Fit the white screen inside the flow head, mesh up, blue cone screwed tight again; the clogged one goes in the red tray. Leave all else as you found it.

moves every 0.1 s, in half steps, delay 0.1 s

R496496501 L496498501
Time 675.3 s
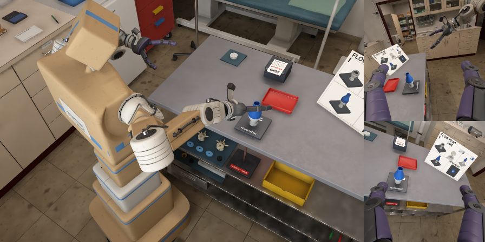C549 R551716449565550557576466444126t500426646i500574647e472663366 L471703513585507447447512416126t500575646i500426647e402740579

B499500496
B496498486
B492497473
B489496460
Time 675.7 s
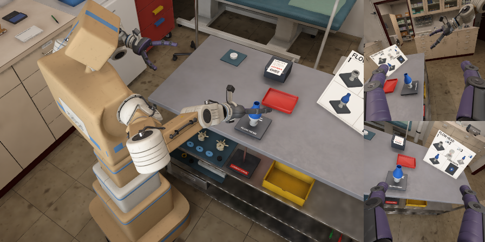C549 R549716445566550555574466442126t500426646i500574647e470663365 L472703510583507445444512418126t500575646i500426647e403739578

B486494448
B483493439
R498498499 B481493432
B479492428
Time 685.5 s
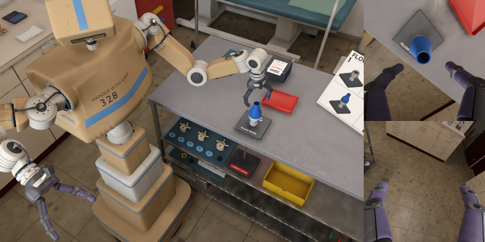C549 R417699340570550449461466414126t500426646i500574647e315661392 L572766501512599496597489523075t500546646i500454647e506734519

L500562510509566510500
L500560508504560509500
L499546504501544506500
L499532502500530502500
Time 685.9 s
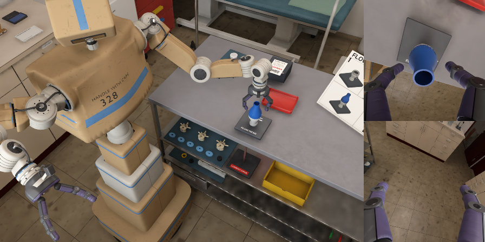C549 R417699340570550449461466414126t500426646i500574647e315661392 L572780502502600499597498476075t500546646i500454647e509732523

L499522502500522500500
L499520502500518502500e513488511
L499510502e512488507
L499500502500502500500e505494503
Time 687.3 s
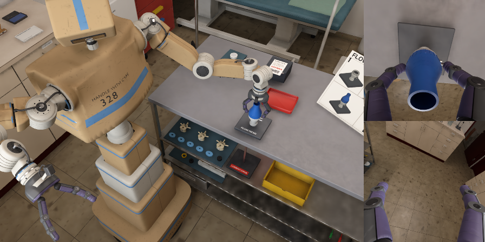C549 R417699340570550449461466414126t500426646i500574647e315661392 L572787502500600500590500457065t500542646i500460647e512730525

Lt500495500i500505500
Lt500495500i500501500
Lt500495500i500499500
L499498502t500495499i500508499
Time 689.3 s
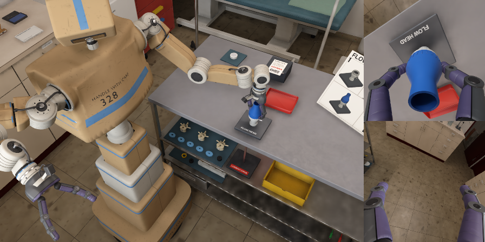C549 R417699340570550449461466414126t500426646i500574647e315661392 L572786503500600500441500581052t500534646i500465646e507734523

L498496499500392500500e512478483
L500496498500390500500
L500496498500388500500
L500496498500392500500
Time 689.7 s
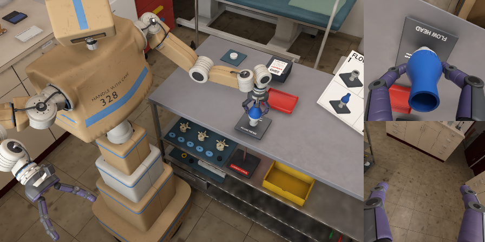C549 R417699340570550449461466414126t500426646i500574647e315661392 L572786503500600500401500511052t500534646i500465646e509731520

L500496498500390500500
L500496498500390500500
L500496500500390500500
L500496500502390500500
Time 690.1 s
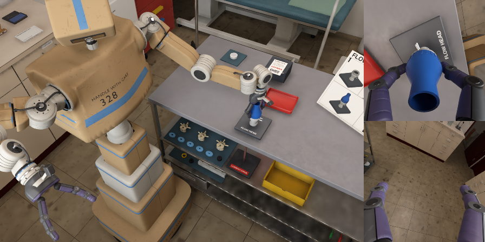C549 R417699340570550449461466414126t500426646i500574647e315661392 L571786503500600500425500433052t500534646i500465646e512725516

L500496500502390501500
L500496500500388500500
L500496500500390500500
L500496502500390500500
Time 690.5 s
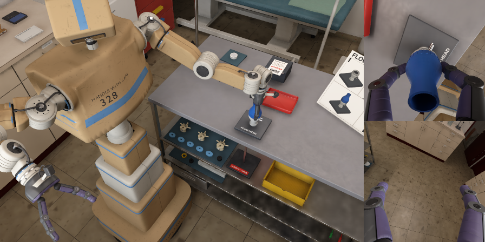C549 R417699340570550449461466414126t500426646i500574647e315661392 L571786503500600500501500400052t500534646i500465646e514718511

L500496502500392500500e507480494
L500496502500392500500
L500496502500392500500
L499496502500392500500
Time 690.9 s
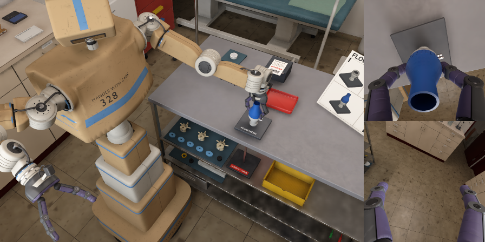C549 R417699340570550449461466414126t500426646i500574647e315661392 L572786502500600499574500433052t500534646i500465646e516713510

L499496502500414500500
L499496502500462500500
L499496502500490500500
hold
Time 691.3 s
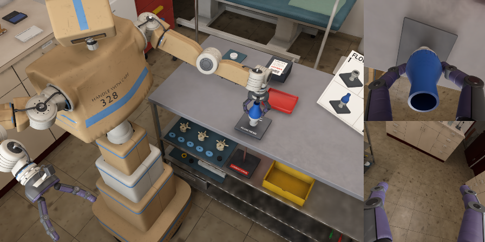C549 R417699340570550449461466414126t500426646i500574647e315661392 L572786502500600499597500476052t500534646i500465646e517710510

hold
L499496502500504500500t500487497i500519496
L499496502500506500500t500501500i500501500
L499496502500510500500t500502500i500498500
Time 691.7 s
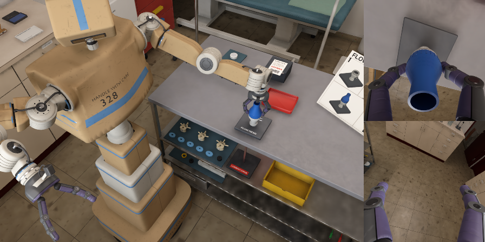C549 R417699340570550449461466414126t500426646i500574647e315661392 L572786502500600500597500475053t500534646i500464646e517710510

L497498503500522500500t500504500i500497500
L497498503500554500500t500507500i500495500
L499498502500586500500i500495500e494516501
L499498502500602500500t500503500i500497500
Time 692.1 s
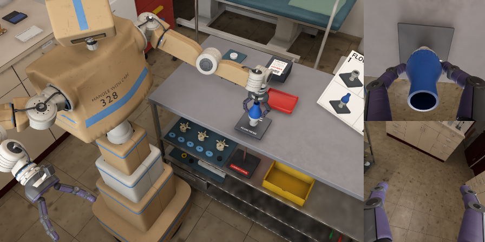C549 R417699340570550449461466414126t500426646i500574647e315661392 L572786502500600500585500447064t500540646i500460647e517711510

L497498505500604500500
L497498503498604500500
L497498503498604500500
L499498504500602500500
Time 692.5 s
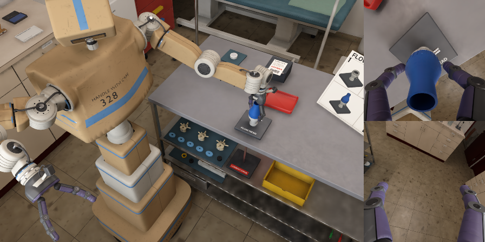C549 R417699340570550449461466414126t500426646i500574647e315661392 L572786502499600500523500403067t500542646i500458647e515715510

L499498504500604500500
L499498502498602500500e489532515
L497498503498602500500
L497498503498602500500
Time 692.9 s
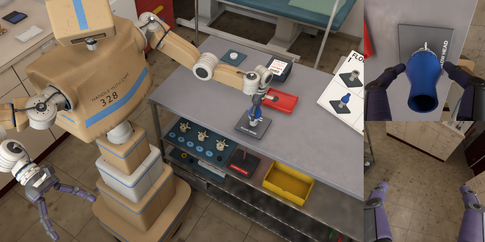C549 R417699340570550449461466414126t500426646i500574647e315661392 L572786502499600501447500415067t500542646i500458647e513720513

L499498502498604500500
L499498502498604500500
L499498504500604498500
L499498504498602499500
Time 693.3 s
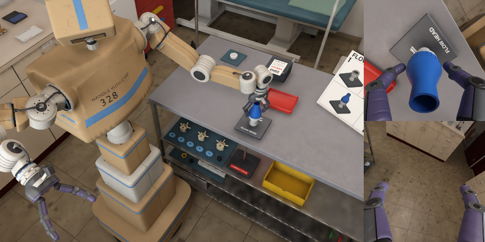C549 R417699340570550449461466414126t500426646i500574647e315661392 L572786502500600501402500478067t500542646i500458647e511727517

L499498502498602500500
L499498502500602500500
L499498502500600500500
L499498502498600500500
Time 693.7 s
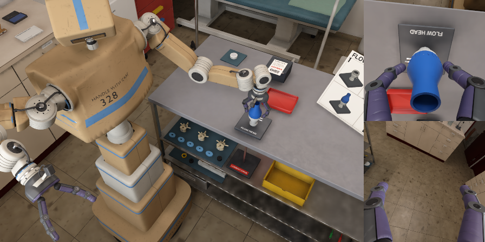C549 R417699340570550449461466414126t500426646i500574647e315661392 L572786502500600501416500554067t500542646i500458647e509732521

L499498502498602500500
L499498502498604500500
L499498502500600500500
L499498502500600500500
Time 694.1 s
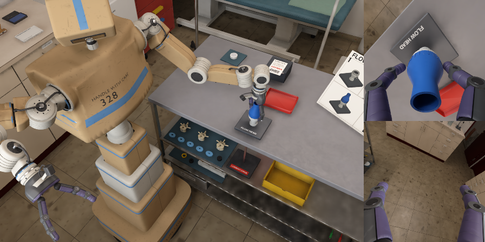C549 R417699340570550449461466414126t500426646i500574647e315661392 L572786502500600500478500598067t500542646i500458647e507734523

L499498502500604500500
L500498502498604500500
L500496502498604500500
L499496502500602500500
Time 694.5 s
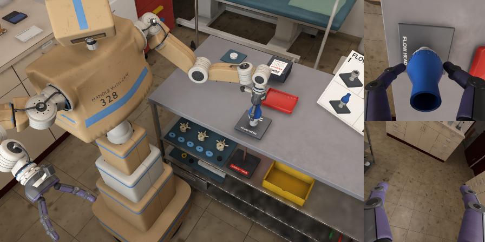C549 R417699340570550449461466414126t500426646i500574647e315661392 L572786502500600500553500585067t500542646i500458647e508734524

L499498502500604500500
L499498502498602500500e507492502
L499496504498602500500
L499498502500604500500
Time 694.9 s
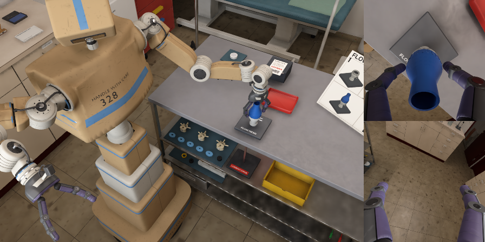C549 R417699340570550449461466414126t500426646i500574647e315661392 L572786502500600500598500522067t500542646i500458647e509733524

L499498502500598500500
L499498502500560500500
L499496502
hold
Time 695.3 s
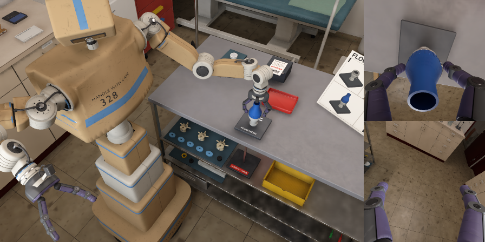C549 R417699340570550449461466414126t500426646i500574647e315661392 L572786503500600500594500466067t500542646i500458647e512730525

hold
L499498502498500500500
hold
Lt500495500i500505500
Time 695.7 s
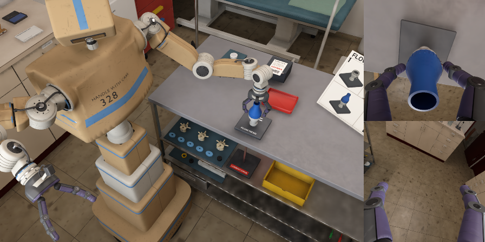C549 R417699340570550449461466414126t500426646i500574647e315661392 L572786502500600500594500466067t500542646i500458647e512730525

hold
Lt500495500i500505500
Lt500495500i500505500
Lt500495500i500505500
Li500506499
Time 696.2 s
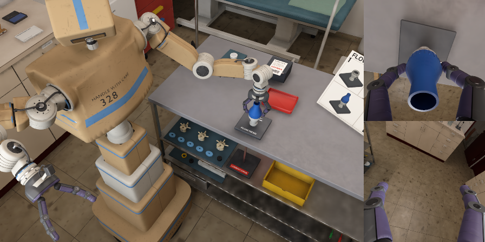C549 R417699340570550449461466414126t500426646i500574647e315661392 L572786503500600500594500466057t500536646i500463647e512730525

Lt500488497i500519496
Lt500479494i500531491
L499498502500476500500t500476493i500535489
L499496502500434500500t500475493i500536489
L497496503500406500500t500476493
L496496501500394500500
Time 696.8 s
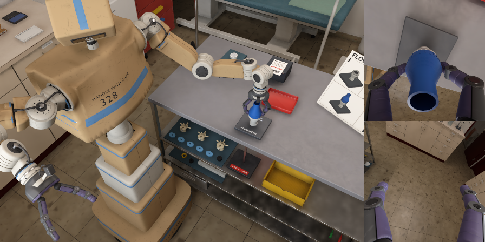C549 R417699340570550449461466414126t500426646i500574647e315661392 L572786503500600500599500488053t500534646i500465646e511731525

L496496501500396500500
L498496500502396500500
L498496500502396500500
L496496501500396500500
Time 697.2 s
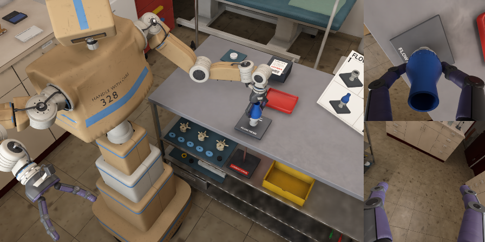C549 R417699340570550449461466414126t500426646i500574647e315661392 L572786503500600500577500563053t500534646i500465646e508734524

L496496501500396500500
L498496500500394500500
L498496499500394500500
L498496499500398500500
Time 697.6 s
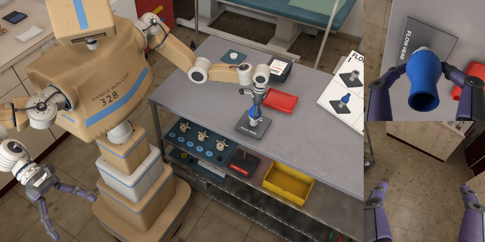C549 R417699340570550449461466414126t500426646i500574647e315661392 L572786503500600500508500600053t500534646i500465646e507734524

L498496499500398500500
L498496499500394500500
L498496499500394500500
L498496499500396500500
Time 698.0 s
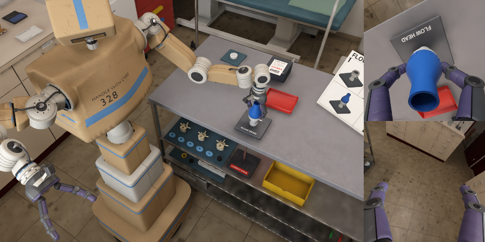C549 R417699340570550449461466414126t500426646i500574647e315661392 L572786503500600500434500575053t500535646i500465646e508734523

L500496498500396500500e514478482
L500496498500396500500
L500496498502396500500
L500496498500394500500
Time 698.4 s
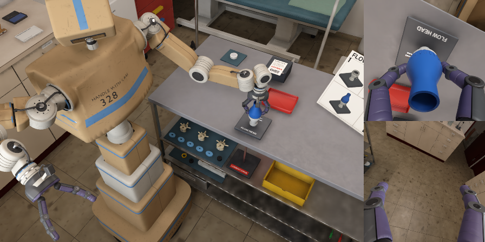C549 R417699340570550449461466414126t500426646i500574647e315661392 L572786503500600500400500507053t500535646i500465646e510730520

L500496500500396500500
L500496500500394500500
L500496500500394500500
L500496500500394500500
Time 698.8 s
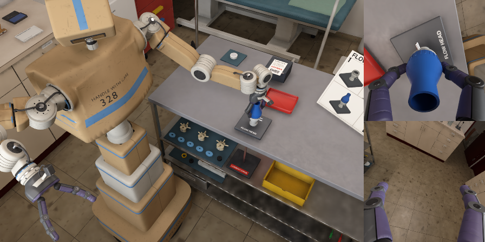C549 R417699340570550449461466414126t500426646i500574647e315661392 L571786503500600500426500433053t500534646i500465646e512725516

L500496500500396502500
L500496500500396502500
L500496500500394500500
L500496502500398500500
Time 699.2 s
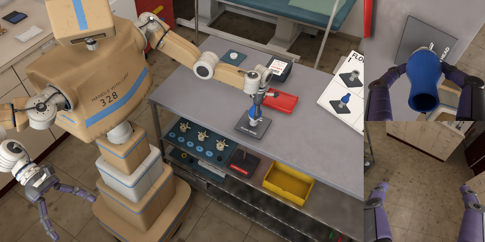C549 R417699340570550449461466414126t500426646i500574647e315661392 L571786503499600500497500400053t500534646i500465646e514717511

L500496502500398500500
L500496502500394500500
L499496502500394500500
L499496502500394500500
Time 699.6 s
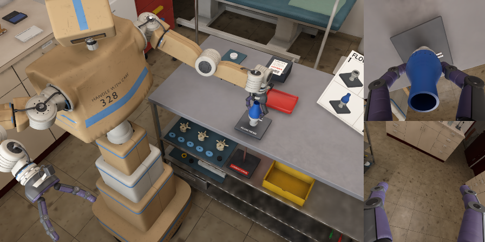C549 R417699340570550449461466414126t500426646i500574647e315661392 L572786503499600500569500427053t500534646i500465646e516712510

L499496502500418500500
L499496502500460500500
hold
hold
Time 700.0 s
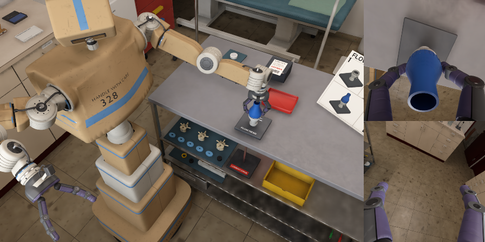C549 R417699340570550449461466414126t500426646i500574647e315661392 L572785503499600499597500476053t500534646i500465646e517710510

Lt500481496i500527493
L499498502500504500500t500494499i500510499
L499498502500510500500t500501500i500499500
L497498503500522498500t500503500i500497500
L497498503500556498500t500505500i500496500
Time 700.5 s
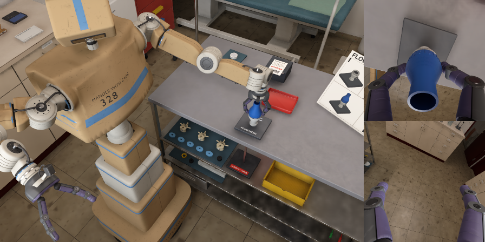C549 R417699340570550449461466414126t500426646i500574647e315661392 L572785502499600500596501473055t500535646i500464647e517709510

L499498502500586500500t500506500i500495500e494516501
L499496502500602500500t500505500
L497498503500604500500t500502500i500498500
L499498502500604500500
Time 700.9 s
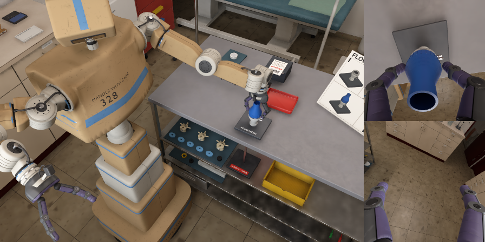C549 R417699340570550449461466414126t500426646i500574647e315661392 L572785502500600500567500425066t500542646i500459647e516713510

L499498502500602500500
L497498503498602500500
L497498505498602500500
L499498504500602500500e491530515
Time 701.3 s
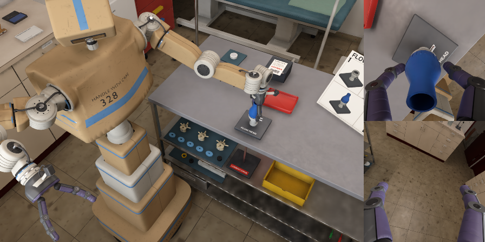C549 R417699340570550449461466414126t500426646i500574647e315661392 L572785502500600500493500400067t500542646i500458647e514716511

L499498502500604500500
L499498502498604500500
L499498502498604500500
L497498503498604500500
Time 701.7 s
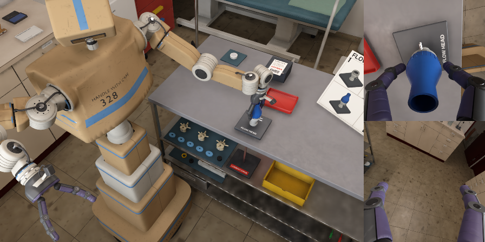C549 R417699340570550449461466414126t500426646i500574647e315661392 L572785502500600501425500434067t500542646i500458647e512723515

L499498504498604500500
L499498504498602500500
L499498502498602500500
L499498502500602498500
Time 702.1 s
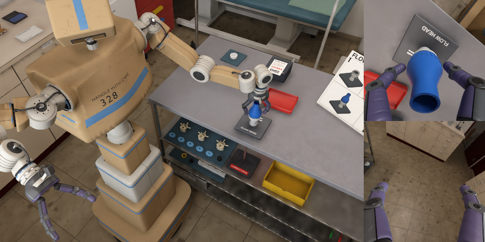C549 R417699340570550449461466414126t500426646i500574647e315661392 L572785502499600501401499517067t500542646i500458647e510730520

L499498502498604499500
L499498502498602500500
L499498502500600500500
L499496502500602500500
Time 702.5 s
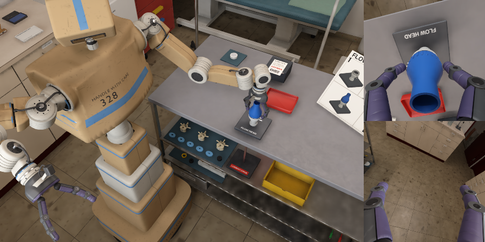C549 R417699340570550449461466414126t500426646i500574647e315661392 L571785502500600500435500576067t500542646i500458647e508733522

L499498502498602500500
L499498502498602500500
L500498502500602500500
L500498502500604500500
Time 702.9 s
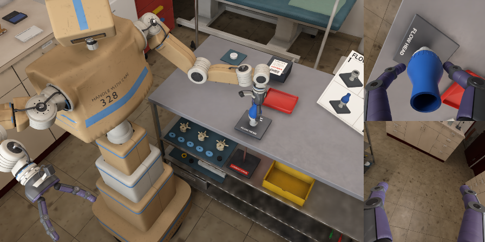C549 R417699340570550449461466414126t500426646i500574647e315661392 L571785502500600500507500600067t500542646i500458647e507735523

L499498502500604500500
L499498502498604500500
L499496502498604500500
L499496502500602500500
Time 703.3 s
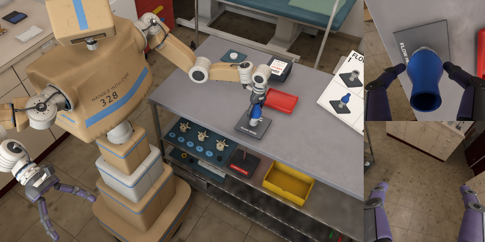C549 R417699340570550449461466414126t500426646i500574647e315661392 L572785502500600500576500565067t500542646i500458647e508734524

L499498502500602500500e509492502
L499498502498602500500
L499498502498596500500
L499496502500558500500
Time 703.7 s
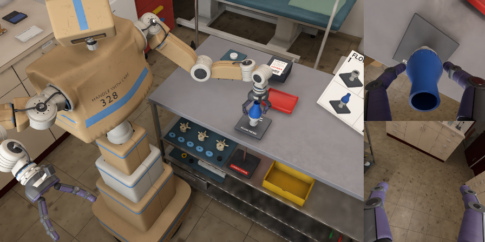C549 R417699340570550449461466414126t500426646i500574647e315661392 L572785502500600500600500492067t500542646i500458647e510732524

L499496502500520500500
hold
hold
hold
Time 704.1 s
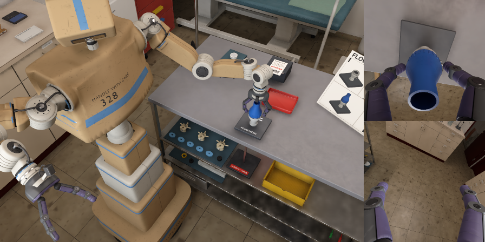C549 R417699340570550449461466414126t500426646i500574647e315661392 L572785502500600500594500466067t500542646i500458647e511730525

hold
hold
L497496505
hold
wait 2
